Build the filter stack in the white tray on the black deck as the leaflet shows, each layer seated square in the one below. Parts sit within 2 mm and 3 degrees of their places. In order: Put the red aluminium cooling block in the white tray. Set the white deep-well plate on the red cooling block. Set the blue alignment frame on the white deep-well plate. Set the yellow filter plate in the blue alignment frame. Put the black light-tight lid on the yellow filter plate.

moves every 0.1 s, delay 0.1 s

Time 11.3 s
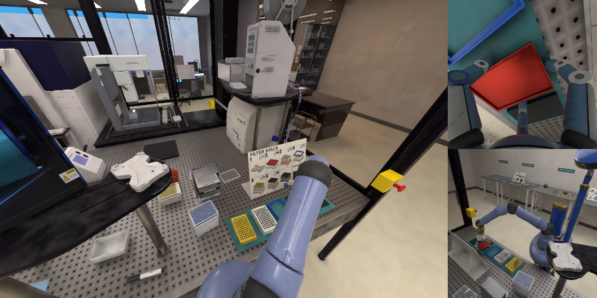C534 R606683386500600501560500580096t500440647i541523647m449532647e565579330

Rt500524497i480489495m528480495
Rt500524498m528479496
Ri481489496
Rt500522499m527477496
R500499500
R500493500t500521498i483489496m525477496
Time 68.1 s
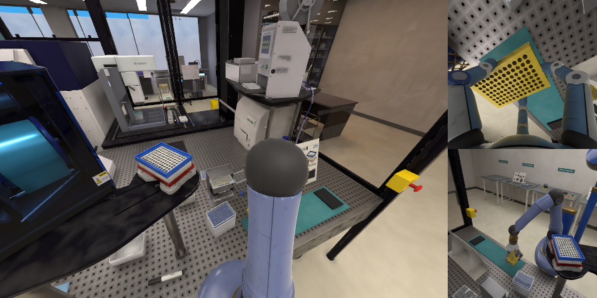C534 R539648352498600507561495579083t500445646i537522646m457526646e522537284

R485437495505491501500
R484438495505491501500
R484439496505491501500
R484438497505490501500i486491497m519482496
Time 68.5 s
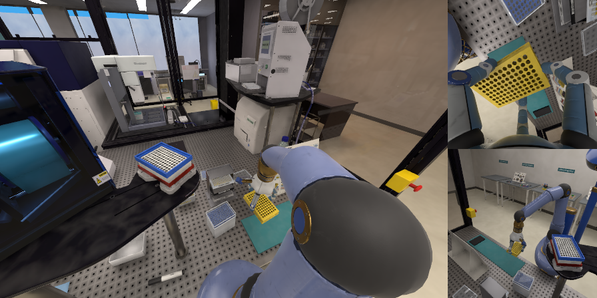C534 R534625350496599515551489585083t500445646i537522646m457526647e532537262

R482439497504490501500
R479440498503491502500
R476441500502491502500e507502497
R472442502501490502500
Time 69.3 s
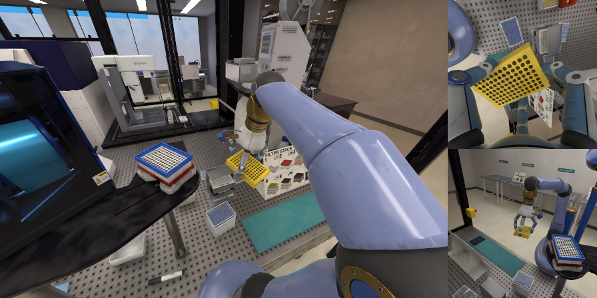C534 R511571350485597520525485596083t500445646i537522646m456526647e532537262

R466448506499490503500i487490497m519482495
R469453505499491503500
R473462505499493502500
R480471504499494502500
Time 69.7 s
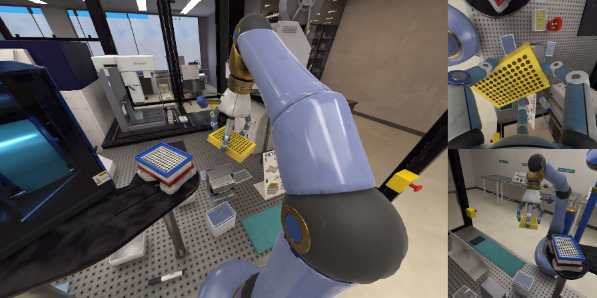C534 R500552351480597517515486598083t500444646i537521646m456525647e523536276

R486479503
R492490502500498501500
hold
Ri488491497
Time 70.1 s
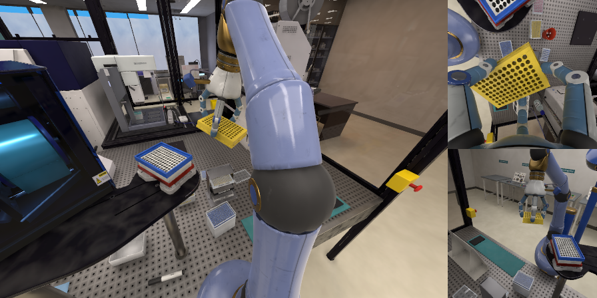C534 R494545352478596515510486599083t500444646i537521646m456525647e519537281

hold
R500499500
B500506500
B501517500
B501529500
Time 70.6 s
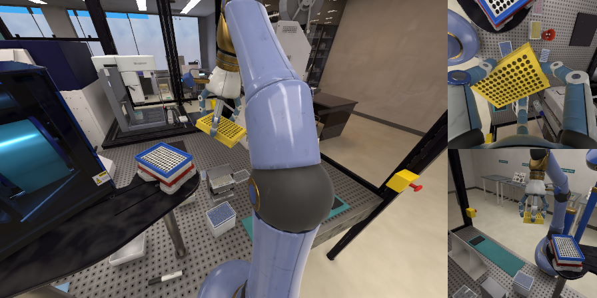C534 R494545352478596515510487599083t500444646i537521646m456525647e516537281

B501536501
B501540501
B501538500
Ri489491497m518481495 B500532500
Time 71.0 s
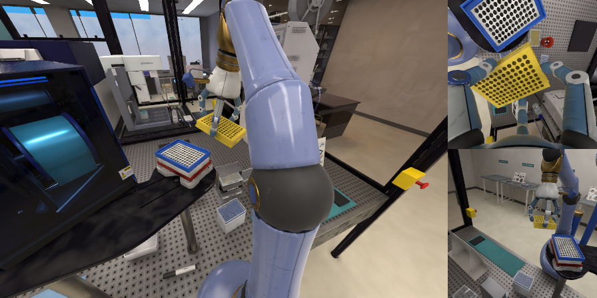C534 R494545352478596515510487599083t500444646i537521646m456525647e517537281

B500522501
B500511500
R502500501
hold
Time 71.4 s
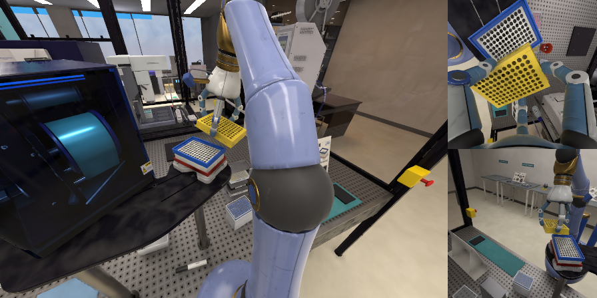C534 R494545352478596515510487599083t500444646i537521646m456525647e519537281

hold
hold
Ri490491498
hold
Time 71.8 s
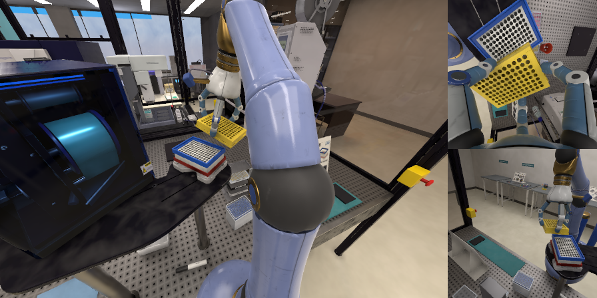C534 R494545352478596515510487599083t500444646i537521646m456525647e519537281

hold
hold
R490502496499500499500
R480504492499499498500
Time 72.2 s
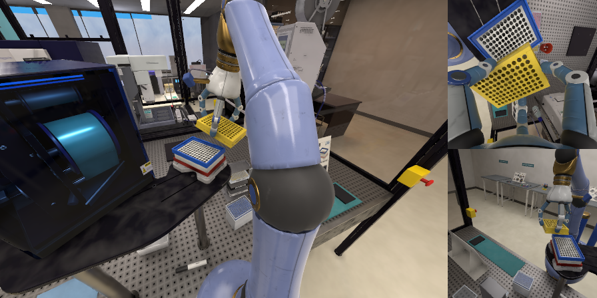C534 R491546351479597515510487599083t500444646i537521646m456525646e518537281

R479504492499499498500
R484503494499499498500
R490502497
R494500498
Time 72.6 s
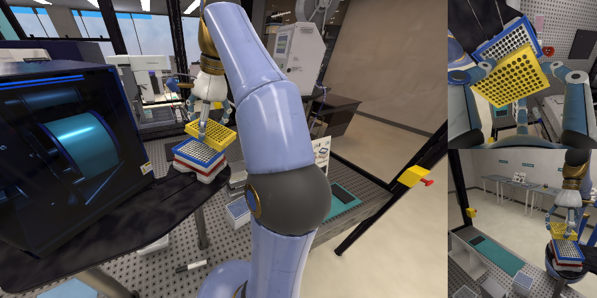C534 R486547349482597514509488599083t500444646i537521646m456525646e517537281

R497500498
Ri491491498
hold
hold
hold
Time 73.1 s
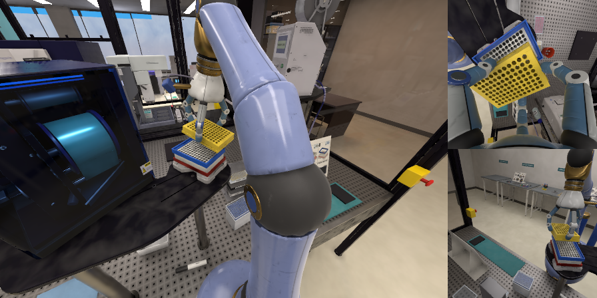C534 R485547349481597513509488599083t500444646i537520646m456525646e517537280

R496502500499500499500
R492505499
R487508498499500498500
R486509497498500497500
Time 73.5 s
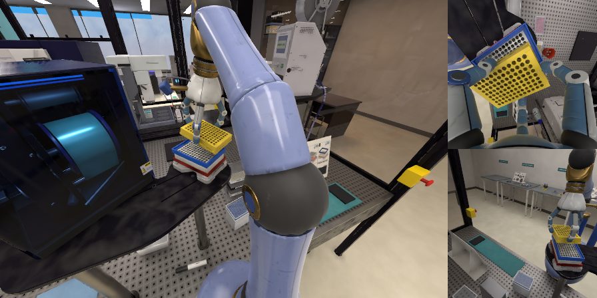C534 R481549348484598512508489599083t500444646i537520646m456525646e517537281

R485510498498500497500
R485511499498500497500
R490511498497500495500
R496509499496500494500
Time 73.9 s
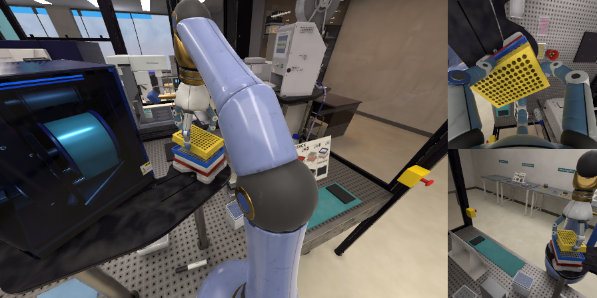C534 R476554347490599508508493599083t500444646i537520646m456525646e514537282

R499507500496500495500
R500504501497500497500
R500502500
R500501500500500499500
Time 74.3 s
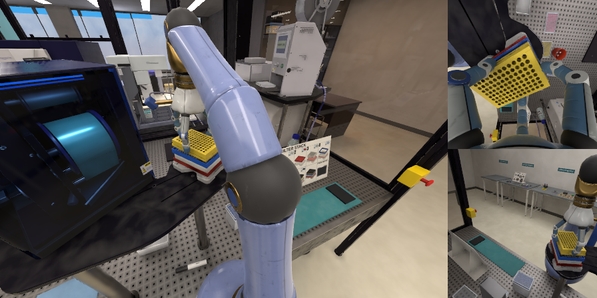C534 R476556347494600505508496600083t500444646i537520646m456525646e511538285

hold
hold
hold
R500501500499500499500
R500504500498500498500
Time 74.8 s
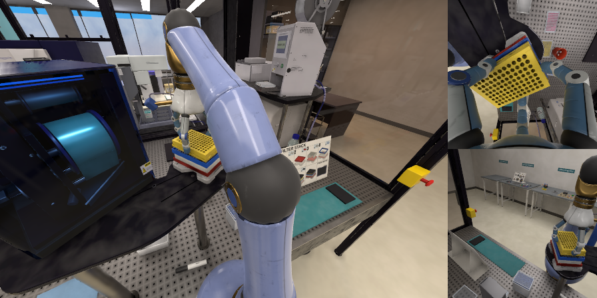C534 R476556347495600505508496600083t500444646i537520646m456525646e511538285

R500505500498500498500
R500505500499500498500
R500504500499500498500
R500504500
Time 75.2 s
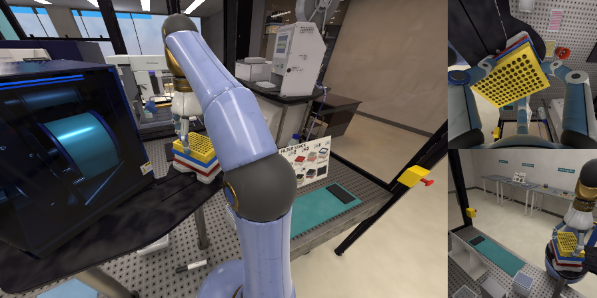C534 R476559347498600502508498600083t500444646i537520646m456525646e510538286

R500505500t499519499i492492498
R500504500
R499504500
R500500501
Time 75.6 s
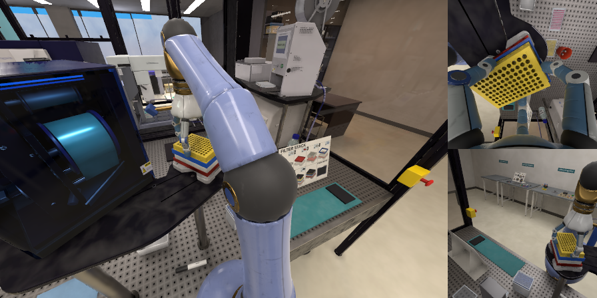C534 R476559347499600502508498600083t500444646i538520646m457525646e510538285

R500500500
hold
hold
hold
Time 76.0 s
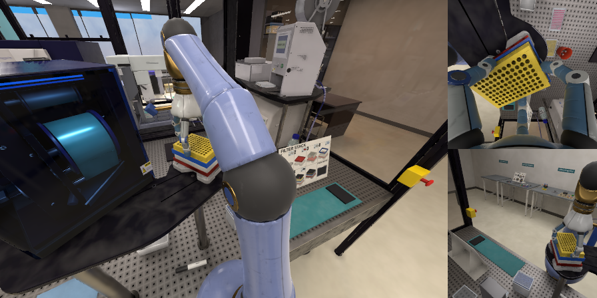C534 R476559347499600502508498600086t500442646i539521647m456526647e510538285

hold
Rt499519499m518484496
Rt500509500i496496499m508492499
Rt500499500i500500501m500500501
Ri501500500m499500500
Rt500499500i501501500m499500500
Rt500498500i502501500m498500500
Rt500497500i503502500m497501500
Rt500491500i512507500m491505500
Rt500491500i516510500m489506500
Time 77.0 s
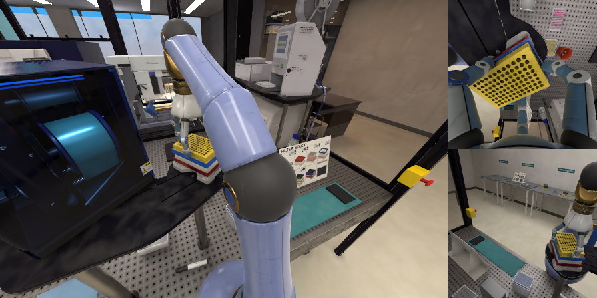C534 R476559347499600502508498600100t500435646i546525647m450529647e511538285

Rt500495500i513509500m492505500
Rt500501500
Rt500504500
Rt500503500
hold
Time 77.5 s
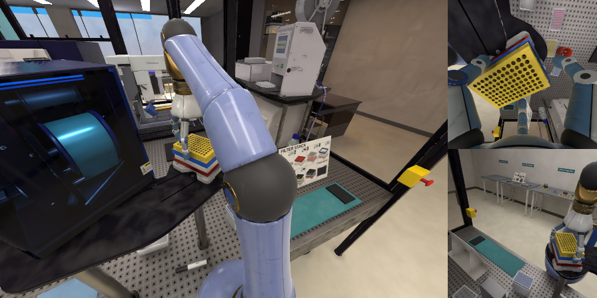C534 R476559347499600502508498600112t500436646i556532647m444532647e511538285

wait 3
R499498500
R499495499502500502500
R500491499503500505500
R501486498504500507500
R502482499506501509500
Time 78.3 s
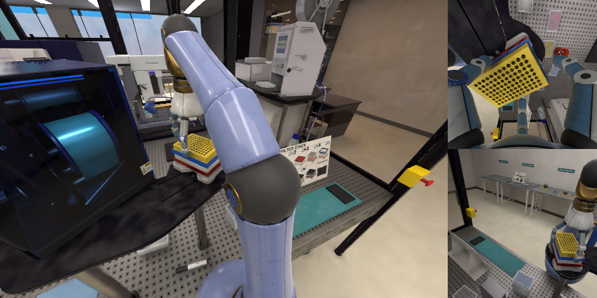C534 R476557347494600505508496600112t500436646i556532647m444532647e512538284

R503478499507501511500
R511474501508502512500
R521471505509504512500
R533477512509512511500t500499500i501501500m499500500
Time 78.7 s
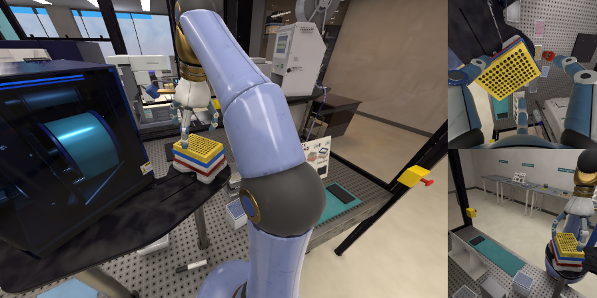C534 R480545348476595518513485598113t500436646i556532647m444532647e519536278

R544487523510523509500
R551495530510529507500i501501500
R553498531510531507500
R554502528509531507500
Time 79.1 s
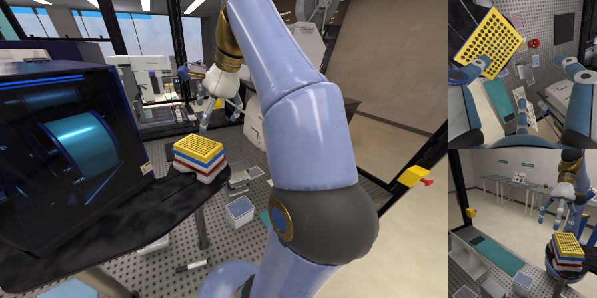C534 R497541358475589538546477586114t500435646i556533647m444532647e526536271

R556506525509531507500
R556511521509529506500
R557517516509527505500
R557522512508525505500
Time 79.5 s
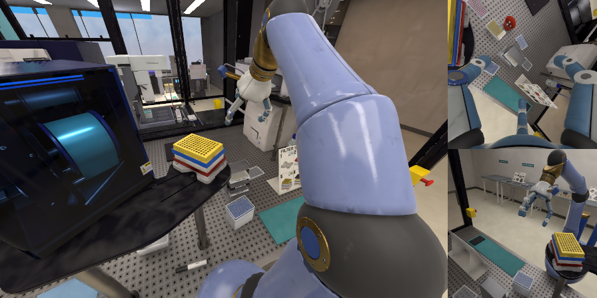C534 R525546369489580559583475550114t500435646i557533647m444532647e531537263

R556524510508524505500
R555525509507524504500
R555525508507524504500
R556526508507523505500
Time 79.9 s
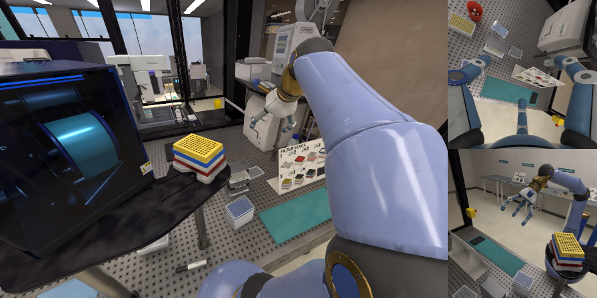C534 R547555373504574567596478519114t500435646i557533647m444532647e532537256

R556526509507523505500
R556526509507523505500
R555526509507523505500
R555526509506523505500
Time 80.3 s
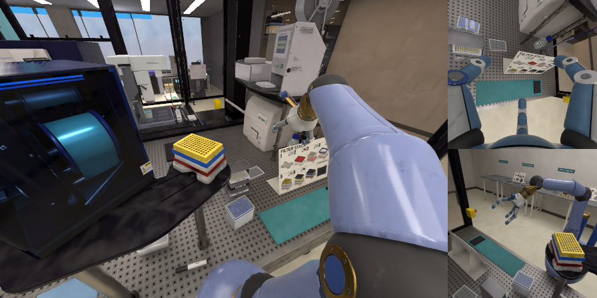C534 R571566377521568570598486485114t500435646i557533647m444532647e530537259

R556526510506524504500
R551524510506522504500
R545522508506519504500
R536517506505515503500
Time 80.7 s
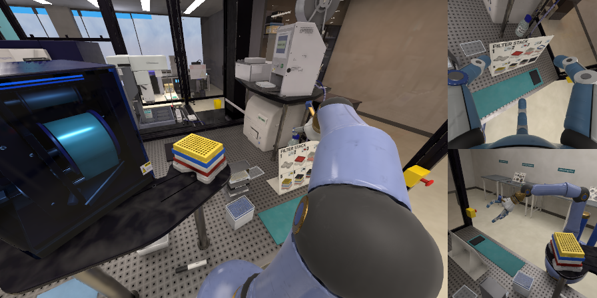C534 R597577381540564566587497450114t500435646i557533647m444532647e528536271

R526513504503511501500
R516508503502507500500
R506503502501503500500
hold
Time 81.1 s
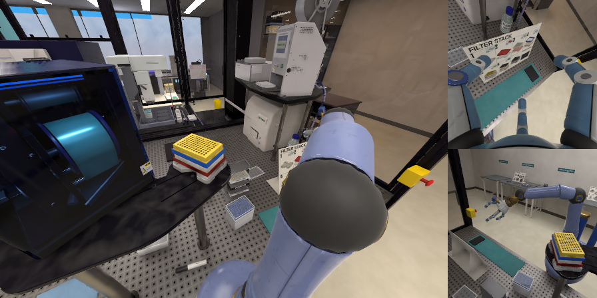C534 R604580382546562563581500441114t500435646i557533647m444532647e528536277

hold
hold
B500498500
B499493500
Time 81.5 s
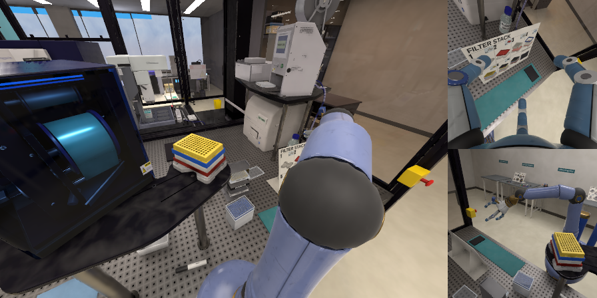C534 R604580382546562563580500441114t500435646i557533647m444532647e528536277

B499486500
B498479500
B498473500
B497468500
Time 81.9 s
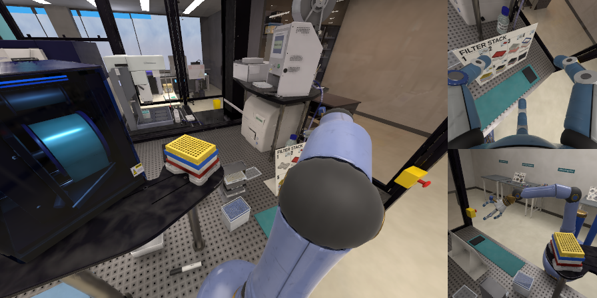C534 R604580382546562563581500441114t500435646i557533647m444532647e528536277

B496463500
B496458500
B496454500
B496452500
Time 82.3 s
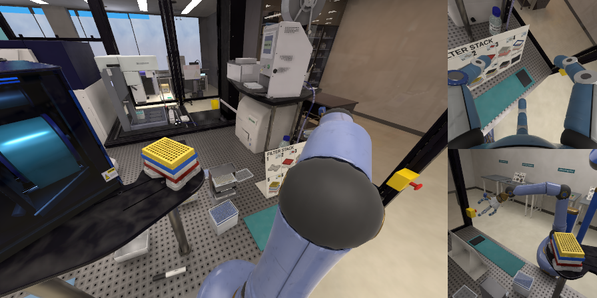C534 R604580382546562563580500441114t500435646i557533647m444532647e527536277

B496450500
B496450500
B495452500
B495453500
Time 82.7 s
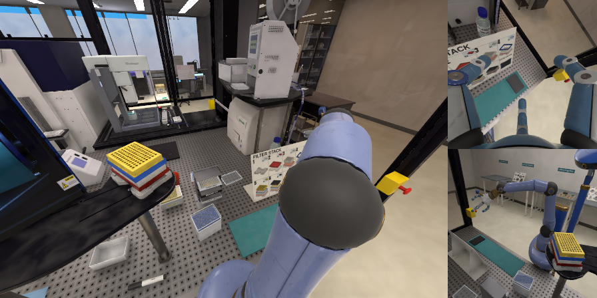C534 R604580382546562563581500441114t500435646i557533647m444532647e525536276

B496454500
B497458500
B497463500
B497469500
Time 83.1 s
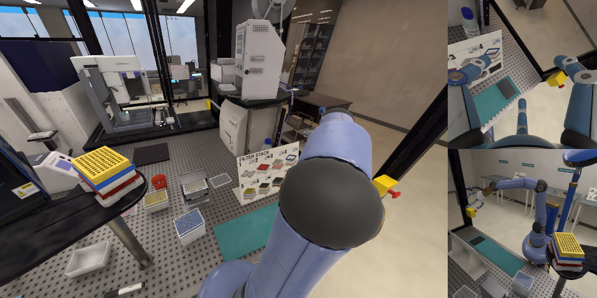C534 R604580382546562563581500441114t500435646i557533647m444532647e527536277

B497474500
R500500500 B498481500
B499488500
B500494500
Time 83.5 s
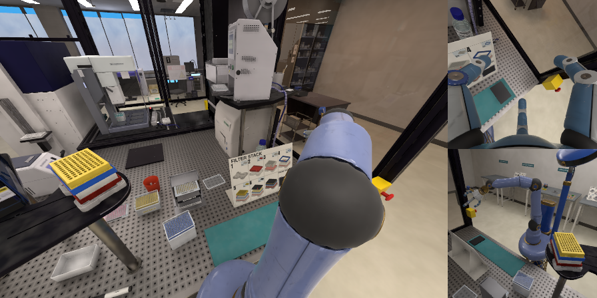C534 R604580382546562563581500441114t500435646i557533647m444532647e527536277

hold
hold
hold
hold
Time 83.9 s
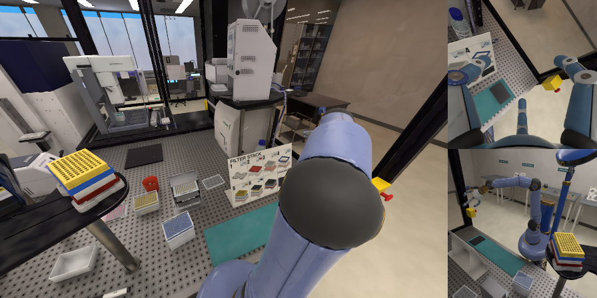C534 R604580382546562563581500441114t500435646i557533647m444532647e528536277

R501508501496496499500
R502517502490490498500
R504528503485484498500
R505536503481480497500
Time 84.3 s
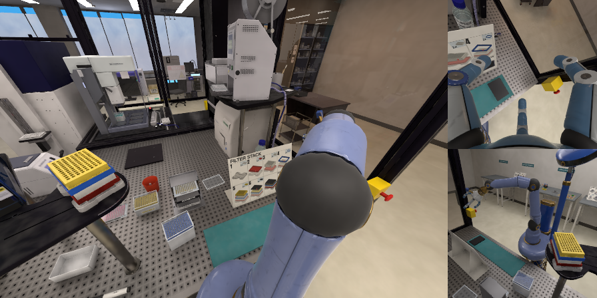C534 R605589383537571559590489457114t500435646i557533647m444532647e528537283

R505542504477476496500
R504546505474473496500
R504548506474472496500
R504548506475472497500
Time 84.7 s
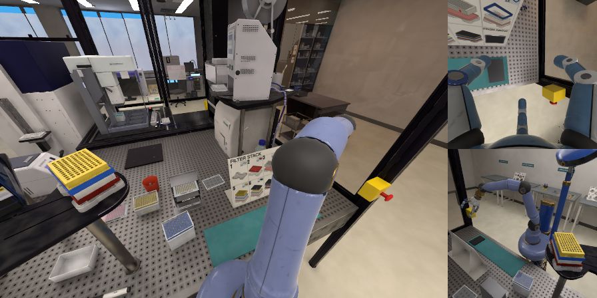C534 R606607385523587543597476496114t500435646i557533647m444532647e533543301

R503552505475471498500
R503557505476469499500
R502559504479469502500
R502561502482470504500
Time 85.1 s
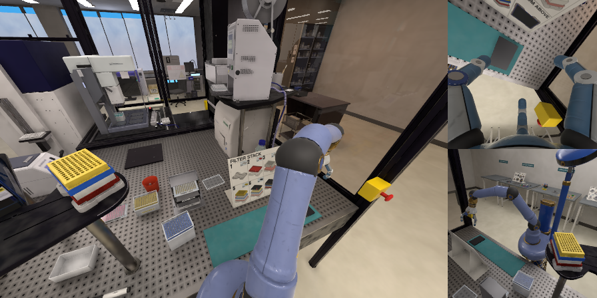C534 R606631386509598517587483547114t500435646i557533647m444532647e543555319

R501563501486473505500
R500562501490478504500
R500557500494485502500
R500551500497491501500
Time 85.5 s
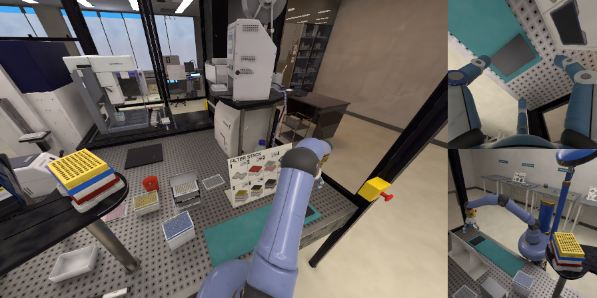C534 R607658386500600502566499575114t500435646i557533647m444532647e552570330

R500541499499495500500
R500531499500497500500
R499520500501498500500
R499512500
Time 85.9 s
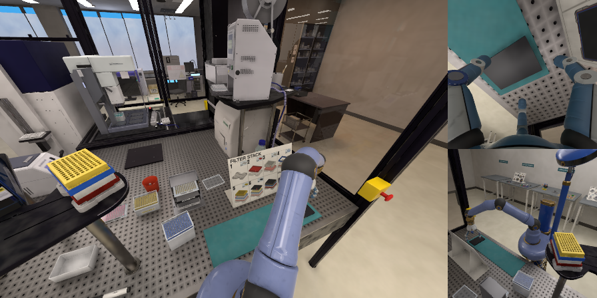C534 R607673386499600501562500579114t500435646i557533647m444532647e555576334

R500505500
hold
hold
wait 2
R499504498
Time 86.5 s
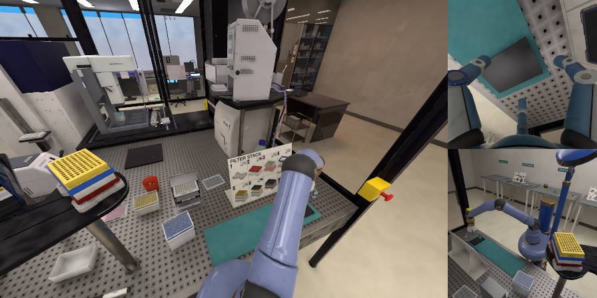C534 R607674386499600501562499579114t500435646i557533647m444532647e555576334

R499509495
R499513495
R498516496
R499516498
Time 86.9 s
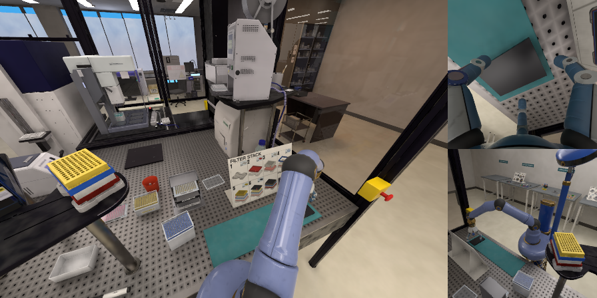C534 R606678384499600501562499579114t500435646i557533647m444532647e556577334

R500514499
R500510499
R500507499
hold
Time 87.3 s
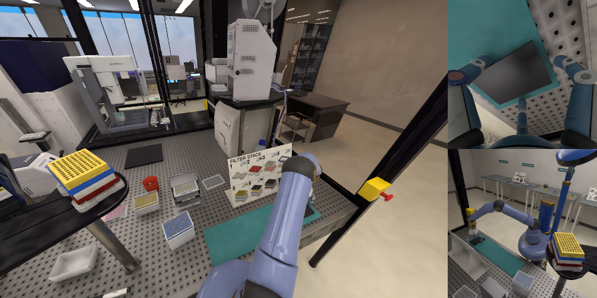C534 R606684384499600501562499579114t500435646i557533647m444532647e556579335

hold
Rm499501500
Rt500506500i495497500m505497500
Rt500512500i490494500m510495500
Ri490494500m511494500
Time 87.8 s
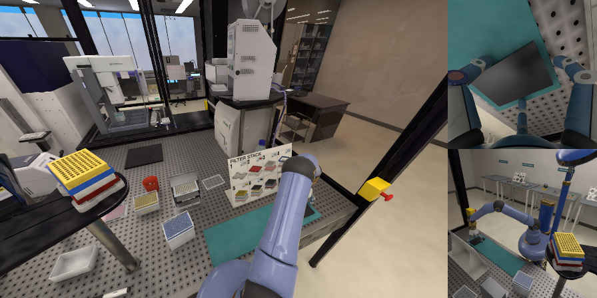C534 R606684384500600501562499579105t500440646i552530647m446531646e556579335

Rt500508500i490494500m511494500
R500501501500500500500t500497500i498499500m504497500
Rt500502501i493496500m510493501
R499500500t500509500i487493499m516489499
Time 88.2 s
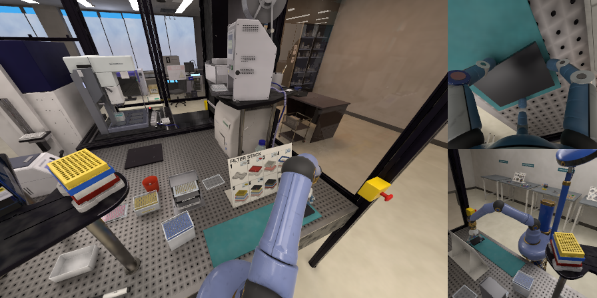C534 R606684384500600501562499579097t500441647i546526647m450529646e556579335

Rt500512500i486492499m518489499
Rt500517499i484491498m521487498
hold
Rt500517499m519486498
